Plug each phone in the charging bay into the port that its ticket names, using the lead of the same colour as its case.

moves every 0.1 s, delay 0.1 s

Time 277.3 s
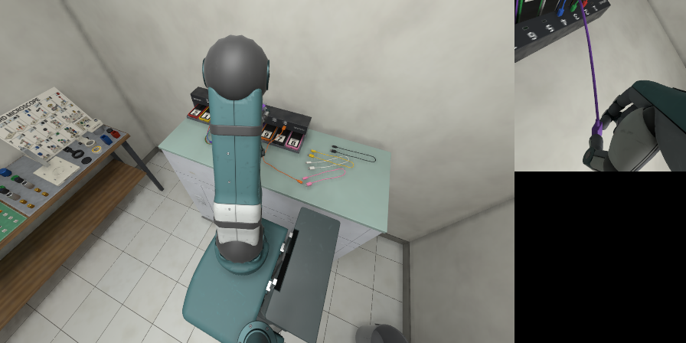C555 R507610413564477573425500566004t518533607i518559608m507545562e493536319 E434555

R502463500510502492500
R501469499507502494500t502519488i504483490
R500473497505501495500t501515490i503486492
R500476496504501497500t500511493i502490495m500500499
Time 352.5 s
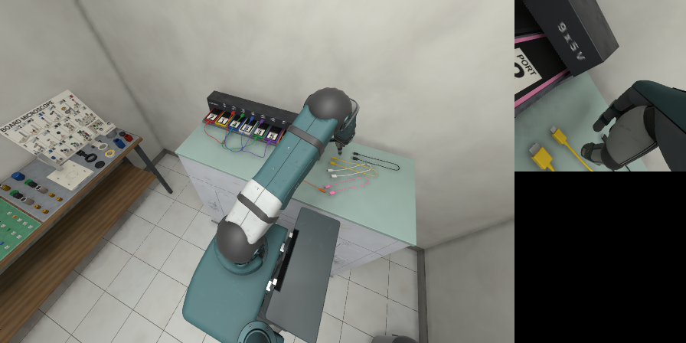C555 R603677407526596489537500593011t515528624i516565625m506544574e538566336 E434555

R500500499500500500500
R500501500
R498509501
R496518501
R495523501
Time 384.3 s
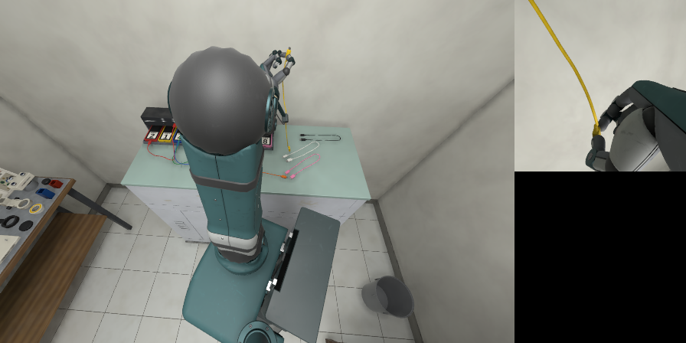C555 R518566406565447554436500577002t515534606i519556608m506546563e491529291 E434555

R467500501500492500500
R481500501
Rt503514490i504481486
Rt502510493i503485489m500500499
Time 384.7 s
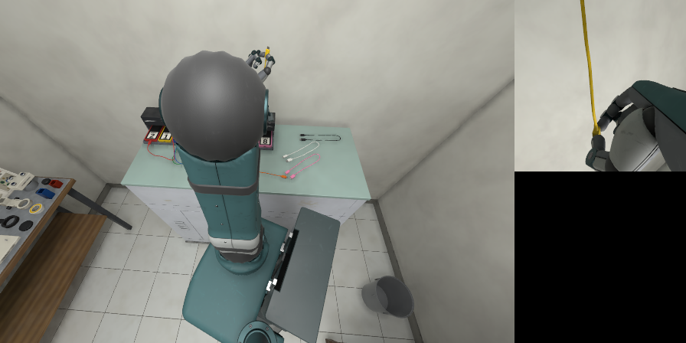C555 R507566407560447560429500571002t516534606i519556608m506546563e491528290 E434555

Rt501506495i502488492m500500498
Rt501505496i502489493m500500499
hold
Rm500500501
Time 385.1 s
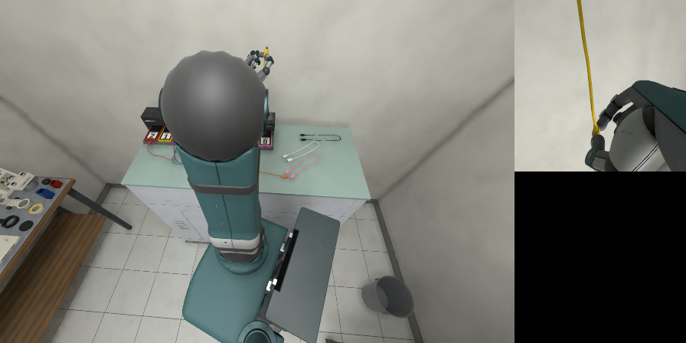C555 R507566407560447560429500571002t516534606i520556608m506546561e491528290 E434555

R499500501
hold
R499500500500500500500
hold
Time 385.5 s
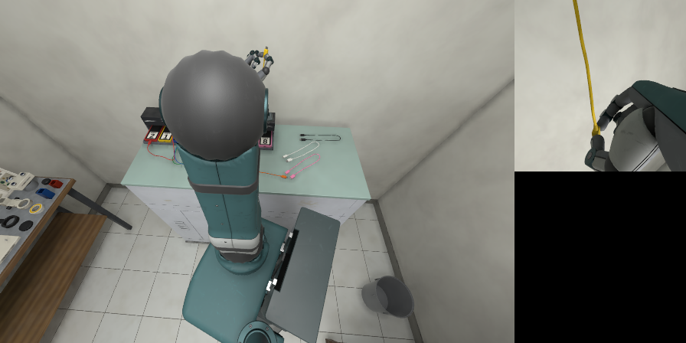C555 R507566407560447560429500571002t516534606i520556608m506546562e491529290 E434555

R500499500
hold
B498500508
B495500523
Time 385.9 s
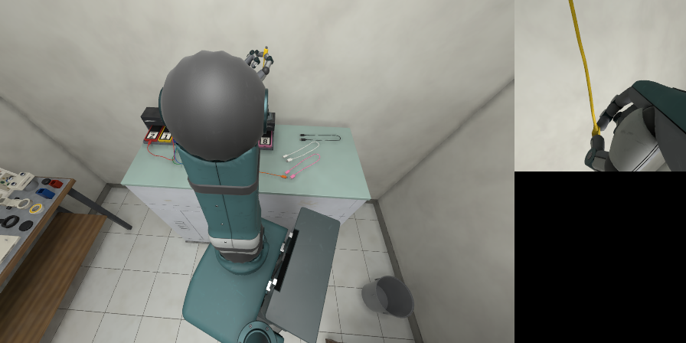C555 R507565407560447560429500571002t516534607i520556608m506546562e491529290 E434555

R500500499 B492500541
B490499555
B487499565
R499500500 B486499568
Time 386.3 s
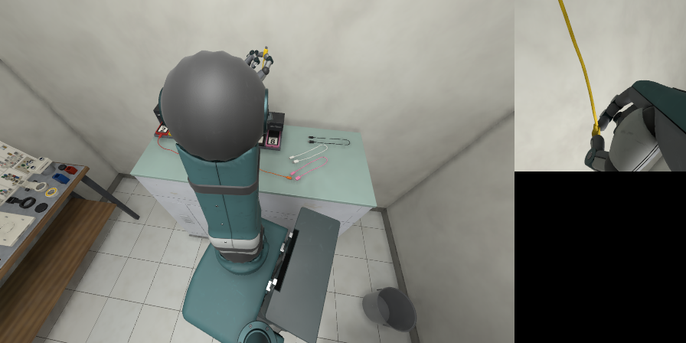C555 R506565407560447560429500570002t516534607i520556608m506546562e491528289 E434555

R500500500500500500500 B487499566
B489499559
B491499546
B493500530
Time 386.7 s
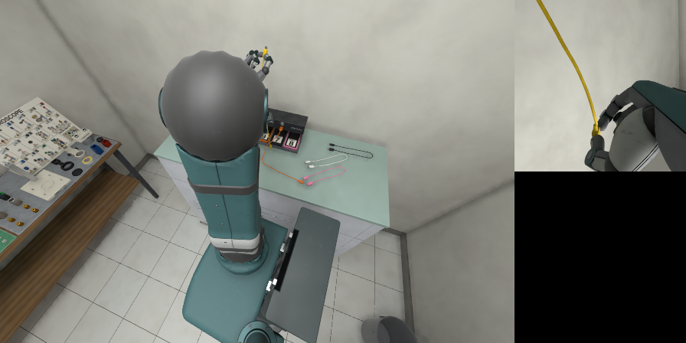C555 R506565407560447560429500570002t516534607i520556608m506546562e491529289 E434555

B496500513
R501500501 B493500502
B486500499
B484500499
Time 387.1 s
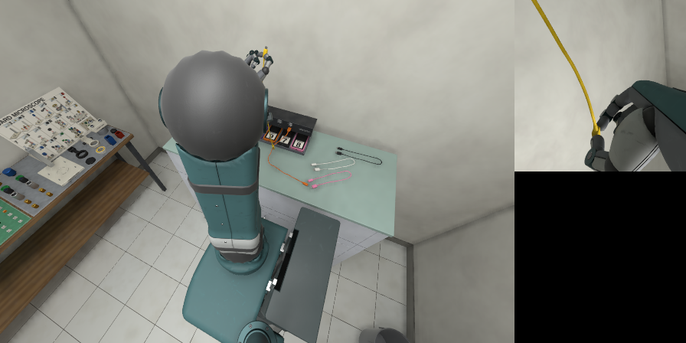C555 R507566407560447560429500571002t516534607i520556608m506546562e493529289 E434555

hold
hold
Rt502505496
hold
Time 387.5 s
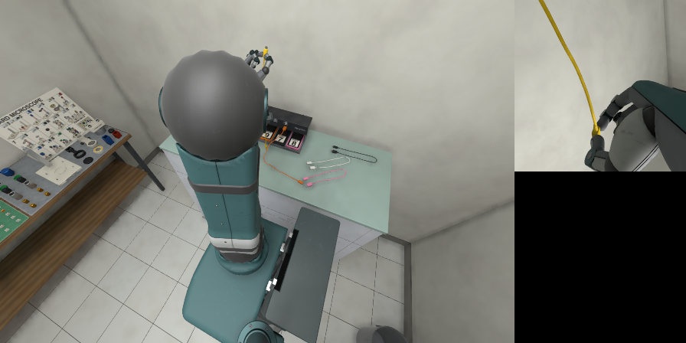C555 R506565407560447560429500570002t516534607i520556608m506546562e491529290 E434555

hold
hold
hold
hold
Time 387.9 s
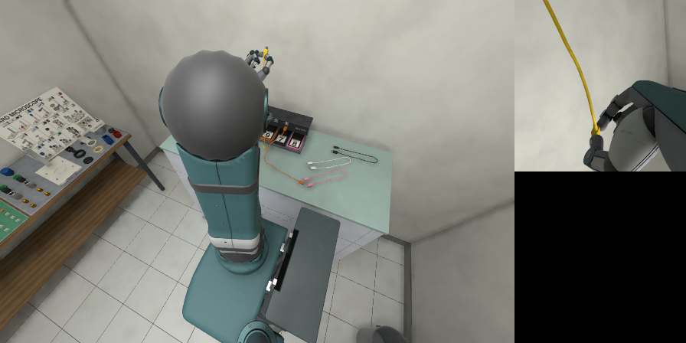C555 R507565407560447560429500570003t517533607i520556608m506546562e490529290 E434555

R485500500500496500500
R471500500500493500500
R463500500500491500500
R463500501500492499500i501490494
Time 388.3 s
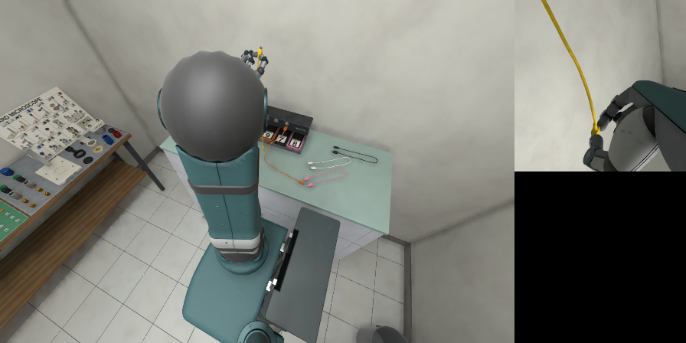C555 R499566408556447564425500566003t518533607i519556608m506546562e490528289 E434555

R476501501500494499500t500508495i501488492
R489502501t501510494i503486491
R496503501i502487491
R497503501t500505496i499490494
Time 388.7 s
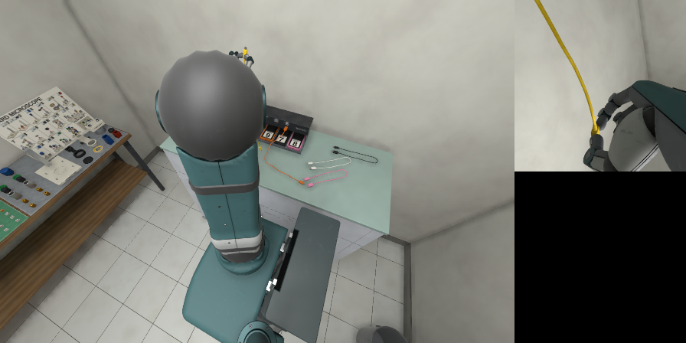C555 R490566408551447567421500561002t518533607i520556608m506546562e490529290 E434555

R497503501
R497503501500499500500
R498503501
R498503501
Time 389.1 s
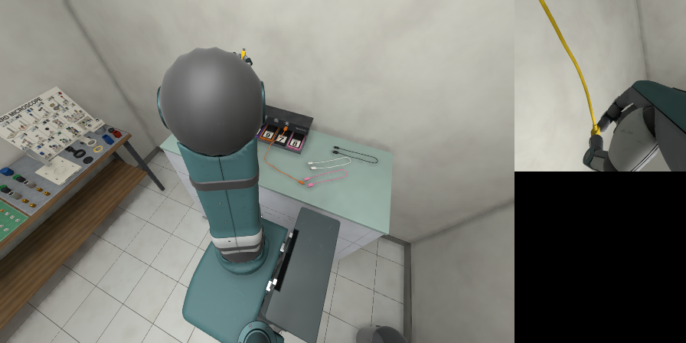C555 R489568409551447568420500560003t518533607i519556608m506546562e490529292 E434555

R498503501
R497503502500499500500
R497504502
R497504502
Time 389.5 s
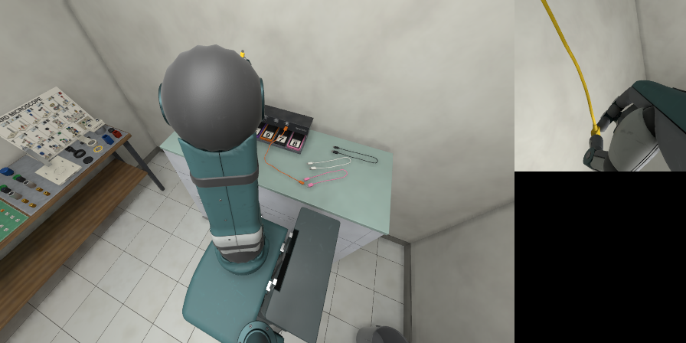C555 R488569409550447568420500559003t518533607i519556608m506546562e489529294 E434555

R497505502500499500500
R496506502
R495507502500499500500
R494508503
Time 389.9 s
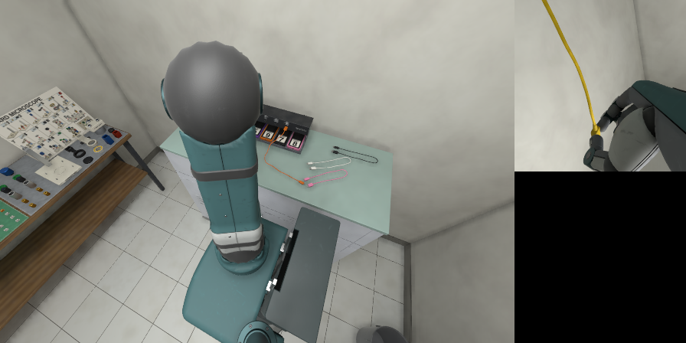C555 R487571410550447569419500559002t517533607i519555608m506546562e489529297 E434555

R493510504500498500500
R491512505500498500500
R484512509499496501500
R476513513498494501500
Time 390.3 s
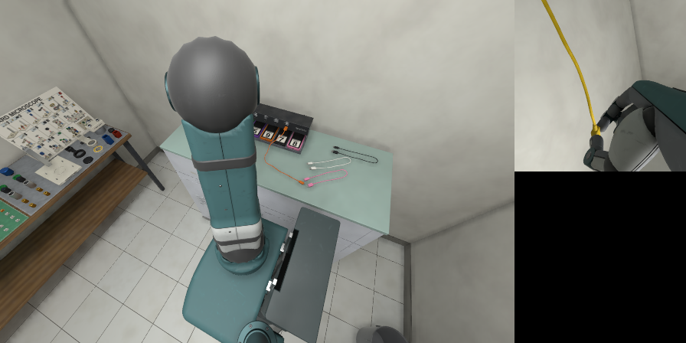C555 R483576412548447570417500556002t517533607i519555608m506546562e488531304 E434555

R467517518497492502500
R460520523496491502500
R456522525495491502500t500507495i502490494
R455523524494491502500t500509493i502488492
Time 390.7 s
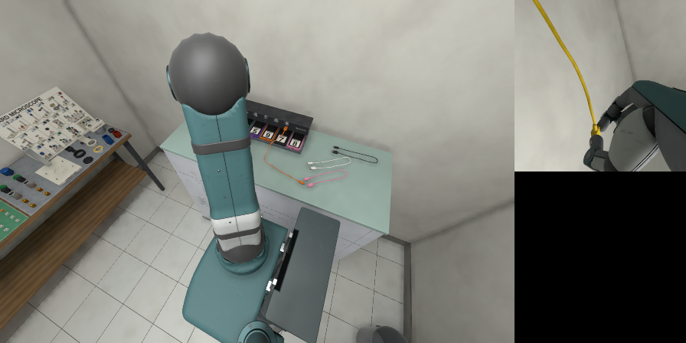C555 R469583421541452577412500547002t517533607i519555608m506546562e483534315 E434555

R457526523492491503500t500511492i503486491
R460531521490491504500t501513491i503485489
R466538520487492504500t502515491i502483488
R471543518485493505500t502517489i504481486
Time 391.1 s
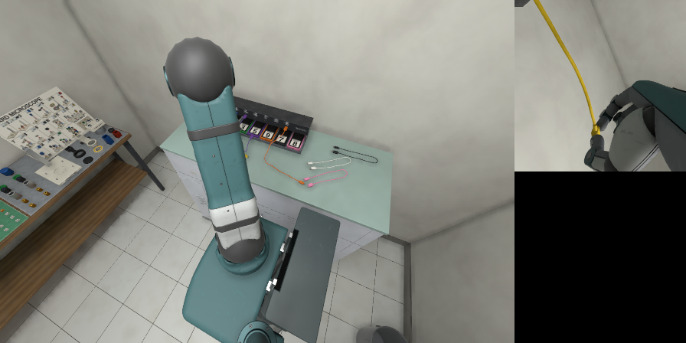C555 R452596431533464587407500536002t517534607i519556608m506546562e477540326 E434555

R474545517483494505500
R475546517483495505500
R476546517483496505500t502517488
R475546517482496505500
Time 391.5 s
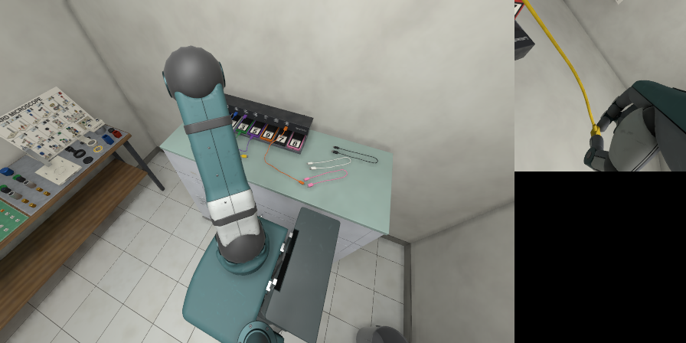C555 R442616440529488595404500529002t517534607i519556608m506546562e472547334 E434555

R475546516482497505500
R476545516483498505500
R476546517483499505500
R475546517482499504500
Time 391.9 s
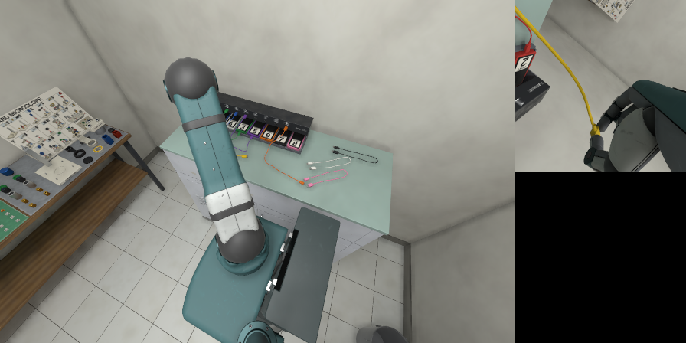C555 R432637447526513596403500526002t517534607i519556608m506546562e466556343 E434555

R475546517482500504500
R476545517483501504500
R479547517482502505500
R482548517482503505500
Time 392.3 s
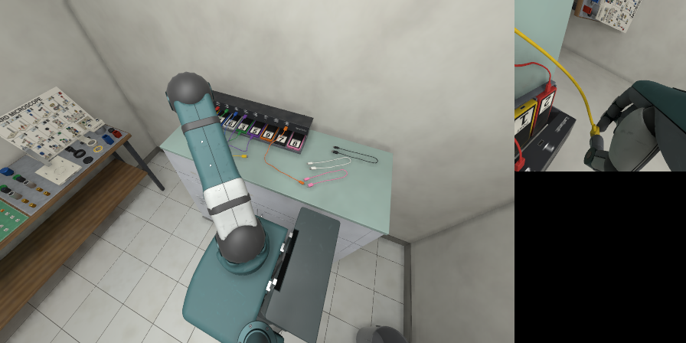C555 R423658455524538589404500526002t517534607i519555607m506546562e461568351 E434555

R484549517482505506500
R486548517482506506500
R491541517486505504500
R496532517491504503500t502518486i504484489
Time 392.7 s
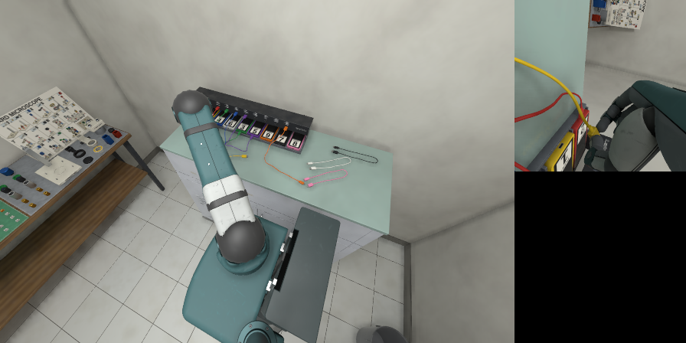C555 R417679462527562574406501533001t517533608i520551604m506546562e458585358 E434555

R501523517495504502500t503520485i501490500
R505515517t503519488i499498507
R506510514500502500500t502516491i498502509m500499501
R504507510t503521487i500497504
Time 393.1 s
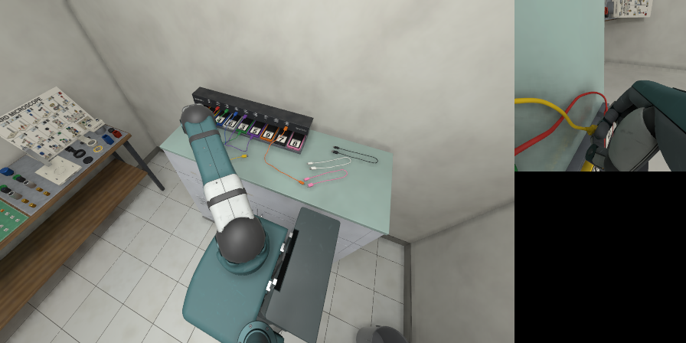C555 R419689469529567569407501538000t517537608i522538596m506546562e458596361 E434555

R502503505t503517489i500499504m500500499
Rt501502498i498512511m500499503
Rt501502497m500499504
Ri497512510m500499507
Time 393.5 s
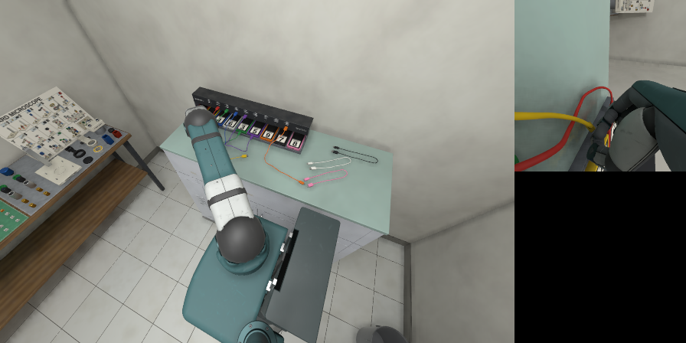C555 R419690471529567568408501539000t516538610i522540599m506544564e458597362 E434555

Rm500500506
Rm500500506
hold
Rm500500503
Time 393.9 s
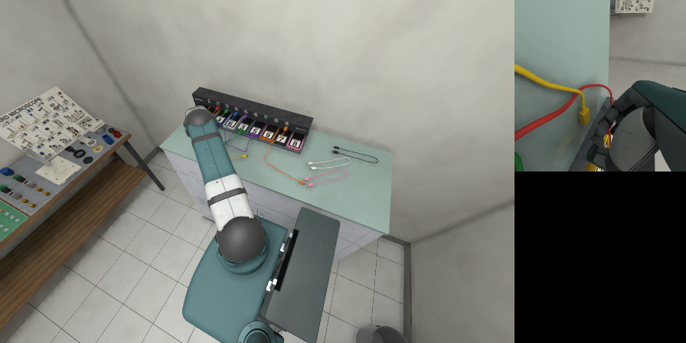C555 R419690471529567569408501538000t516537610i522542599m506543572e458597362 E434555

hold
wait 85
R493500493501499500500t501502497i497510509
R487500487502497500500t501498498i497516509
R490499489t501492497i496521509
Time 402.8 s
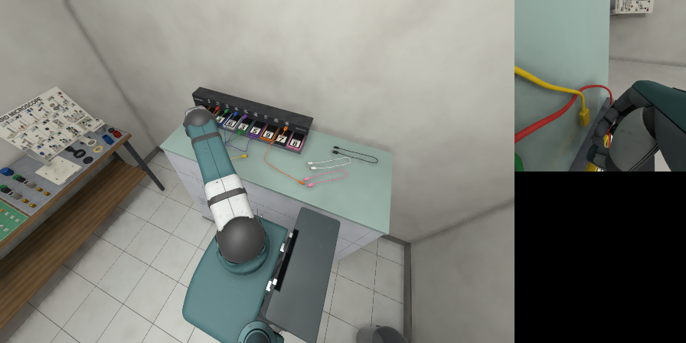C555 R417690469528566570407500537000t516537610i521543600m507543574e457596361 E434555

R497500496t502492497i497519506
R500506500t501493500i499511501
R500512500t500497499i499505500
R499513500
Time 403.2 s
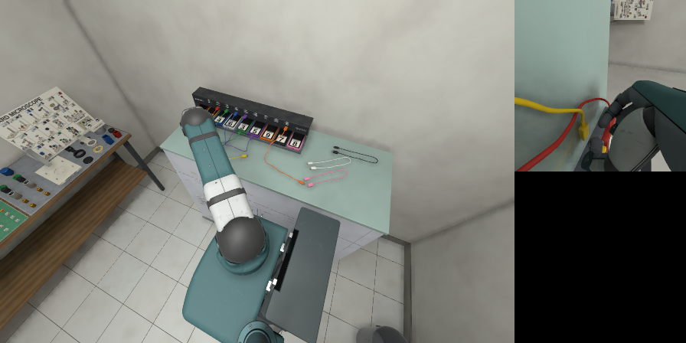C555 R416691467527566570407500536011t518528608i518565608m507544574e456597361 E434555

R499512499
R500508499
hold
hold
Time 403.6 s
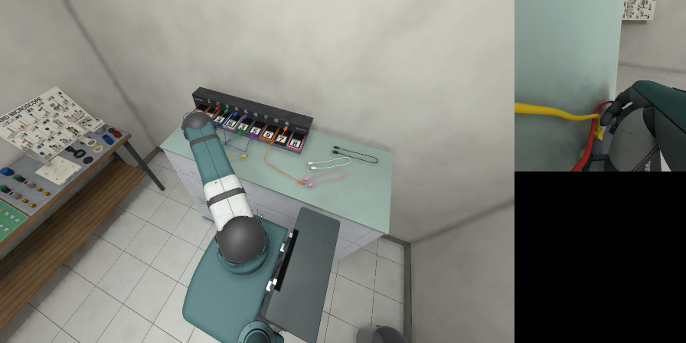C555 R416695468527565571407500536012t517528606i517566608m507544574e456600362 E434555

Rt501504500i501495500
hold
hold
Rt500503500i500497500
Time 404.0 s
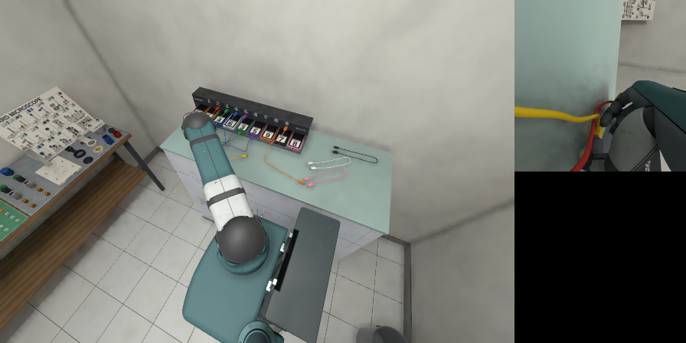C555 R415695468527565571407500536007t517531606i518563608m507544574e456600362 E434555

R501503500t500499500i500498499
Rt501502499i501495498m500500498
Rt501506497i501492496m500500497
Ri501492497m500500497
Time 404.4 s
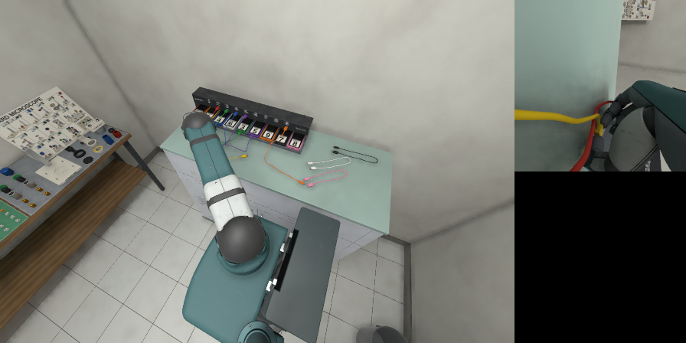C555 R416695468527565571407500536004t517533605i518560606m507543573e456600362 E434555

Rt501506498m500500497
Rm500500497
Rt501505499i501494499m500500497
Rt501503499i501496499m500500497
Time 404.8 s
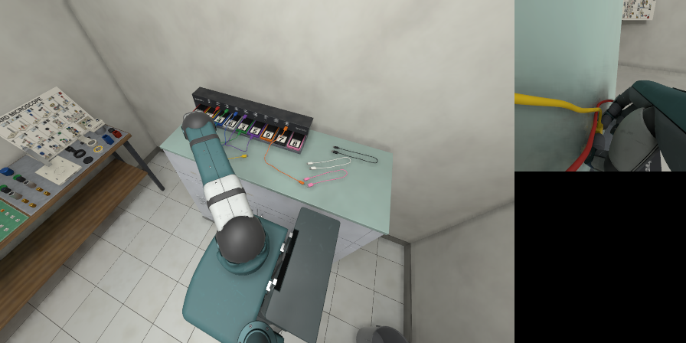C555 R415695467527565571407500536002t517535605i518559606m507544569e456600362 E434555

Rt501501499i501497499m500500497
R501503500500500500500t501500500i500498500m500500497
R501503500501501502500t500499500i500499500m500501499
R501504500502501503500t500499501m500500502
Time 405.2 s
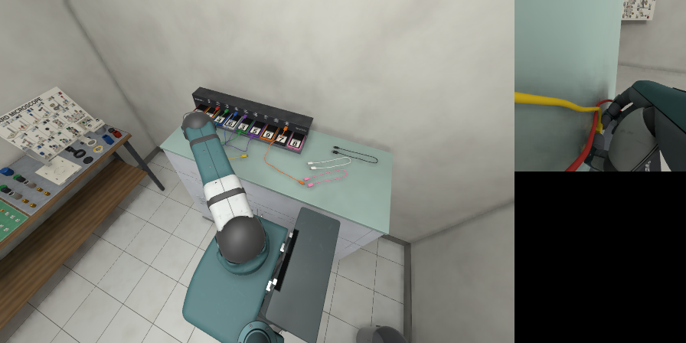C555 R415695467527565571407499536002t518534605i519558607m507544565e456600362 E434555

R502504500502501502500t500499501m500500503
Rt500499501i500500501m500500504
Rm500500503
Rt501500500i500498499m500500503
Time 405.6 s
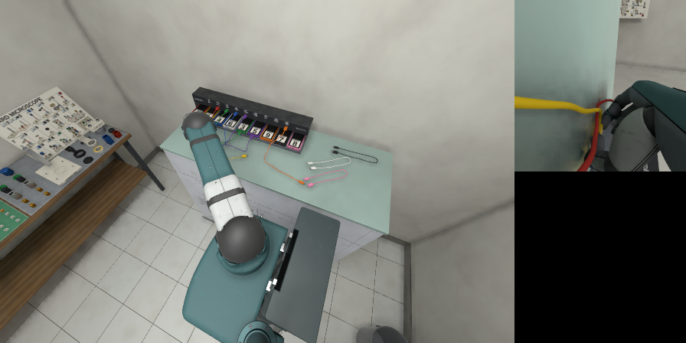C555 R416695468526564572407496537003t517534605i519559607m507544569e456600362 E434555

Rt501507497i501493496m500500501
Rt503514493i503486492m500500498
Rt503518490i504482489m500500497
R500502500t503518490m500500497
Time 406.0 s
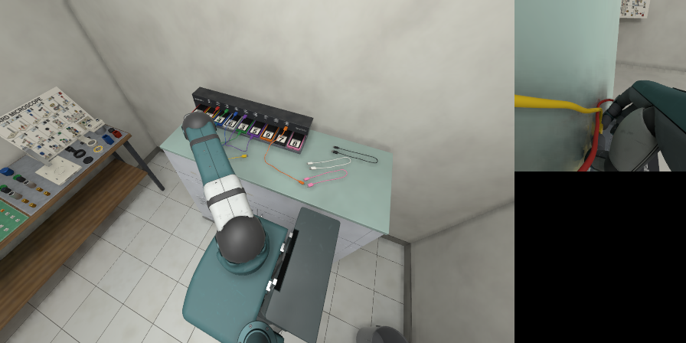C555 R416695467526564572407496537002t517535605i518558607m507544569e456600362 E434555

R500498500498499498500t503519489i504481488m500500497
R500492501497499497500m500500497
R500485501498499498500t503518490i504483489m500500497
R500480500t502514492i502486491m500500497
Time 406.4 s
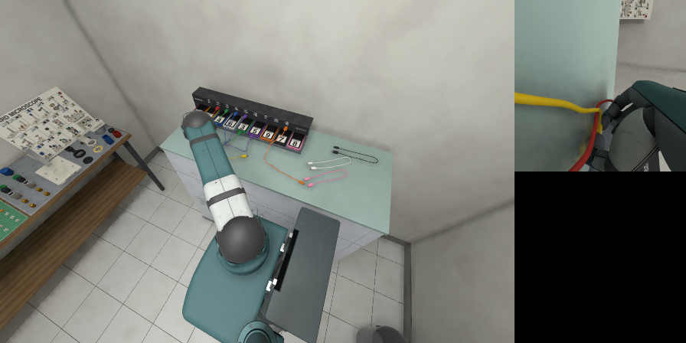C555 R416693467527566571407499536001t517535606i519558608m507544565e457597361 E434555

R500479500t502510495i502490494
R500481500t501509496i501491495m500501498
R500488500i500491494
Rm500501500
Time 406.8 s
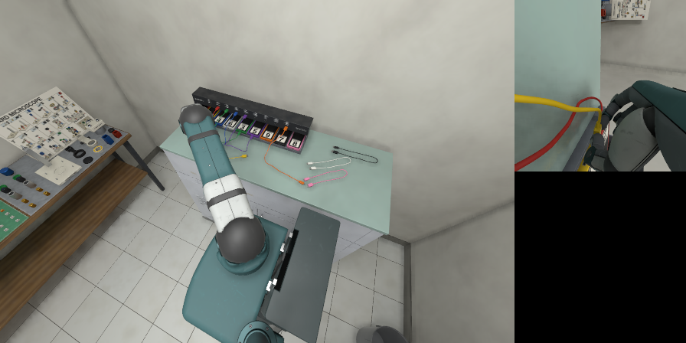C555 R416685467527566571407500536002t517534606i519557608m507544562e457591360 E434555

hold
hold
R504504497504499500500
R507508495508499500500
